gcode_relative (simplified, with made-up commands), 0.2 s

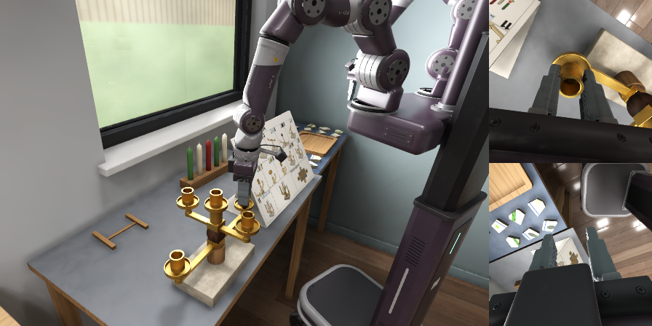R 320 -121 321, 0 -1 -100, -98 -18 0, 40. L 156 544 150, 0 0 -100, -70 71 0, 28. Base. Camera -378 936 582, 73 -52 -44, -57 -82 5

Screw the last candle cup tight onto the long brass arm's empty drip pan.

T1 G91 G1 X-0.3 Y0.0 Z0.1
T2 G91 G1 X0.0 Y0.0 Z0.0 A0.0 B0.1 C-24.9 S19.1
